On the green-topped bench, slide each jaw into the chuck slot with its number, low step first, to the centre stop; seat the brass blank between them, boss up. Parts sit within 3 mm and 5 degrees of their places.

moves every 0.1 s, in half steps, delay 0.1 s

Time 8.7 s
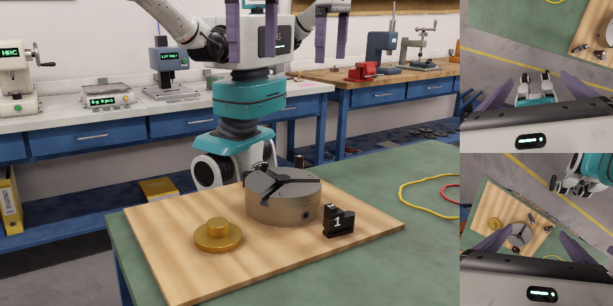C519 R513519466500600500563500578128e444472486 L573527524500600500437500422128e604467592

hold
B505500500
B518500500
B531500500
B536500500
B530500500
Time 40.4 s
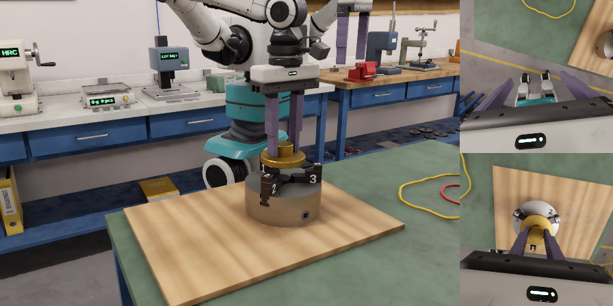C519 R526563428500600500410500456040e466475468 L584527514500600500437500422128e616467582

hold
R500492502
hold
hold
R500494500
R500496500
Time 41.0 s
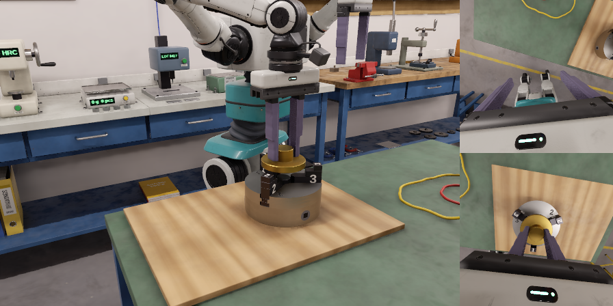C519 R526565428500600500410500456040e466476468 L584527514500600500437500422128e616467582

R500502502
R500508502
R500510502
R500508500
R500508500
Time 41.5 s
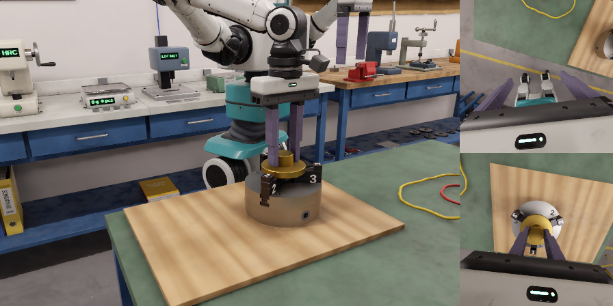C519 R526568428500600500410500456040e466477467 L584527514500600500437500422128e616467582

R500510500500500500524
R500506502
R500502502
hold
hold
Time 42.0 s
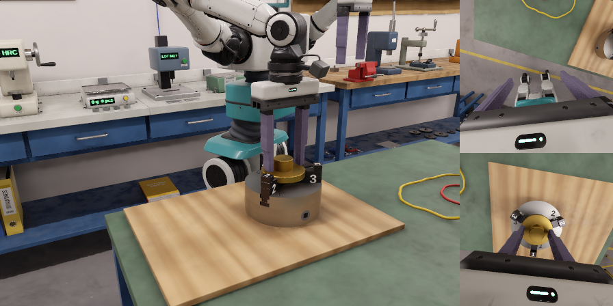C519 R526570428500600500410500456064e467477467 L584527514500600500437500422128e616467582

hold
hold
R500500500
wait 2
R500488500
R500474500500500500517
R500452500
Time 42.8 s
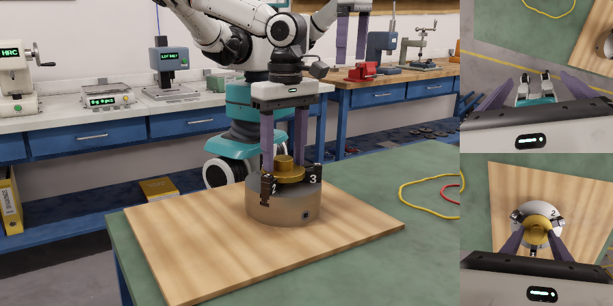C519 R526568428500600500410500456064e466477467 L584527514500600500437500422128e616467582

R498432502500500500540
R497418510500500500540
R495414520500500502540
R490424533500500502539
R488438539
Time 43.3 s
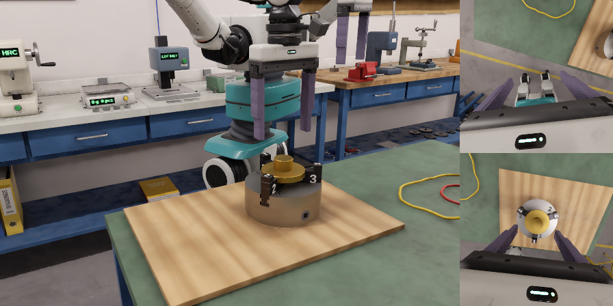C519 R525548431500600499410500456117e463470474 L584527514500600500437500422128e616467582

R488460533
R491478522
R497492512
hold
R500500500
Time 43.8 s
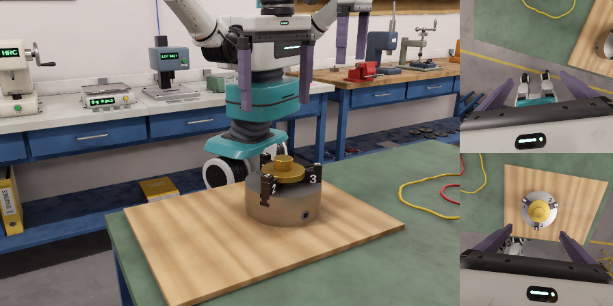C519 R523540437500600500410500456128e459468477 L584527514500600500437500422128e616467582

hold
hold
hold
hold
hold
